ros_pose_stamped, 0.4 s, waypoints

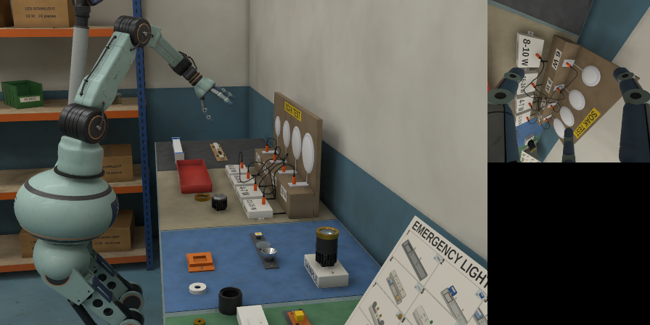R 500 381 289, 69 -16 -70, 68 -17 71, 142, tips 0 -81 147, 71 41 147, -71 41 146. Base. Camera 160 -1806 673, 18 94 -27, 98 -19 0
pose: {position: {x: 0.5003, y: 0.3807, z: 0.2887}, orientation: {x: 0.727, y: 0.568, z: 0.242, w: 0.301}}
gripper: {position: 0.1421}
thumb: {thumb_x: 0.0000, thumb_y: -0.0815, thumb_z: 0.1465}
index: {index_x: 0.0709, index_y: 0.0412, index_z: 0.1466}
middle: {middle_x: -0.0712, middle_y: 0.0410, middle_z: 0.1463}
base: {forward: 0.0000, left: 0.0000, turn_left: 0.000}

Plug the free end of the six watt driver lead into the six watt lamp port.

pose: {position: {x: 0.4986, y: 0.3818, z: 0.2892}, orientation: {x: 0.728, y: 0.568, z: 0.239, w: 0.301}}
thumb: {thumb_x: 0.0000, thumb_y: -0.0816, thumb_z: 0.1464}
index: {index_x: 0.0706, index_y: 0.0409, index_z: 0.1465}
middle: {middle_x: -0.0703, middle_y: 0.0403, middle_z: 0.1467}
base: {forward: 0.0003, left: 0.0003, turn_left: 0.000}
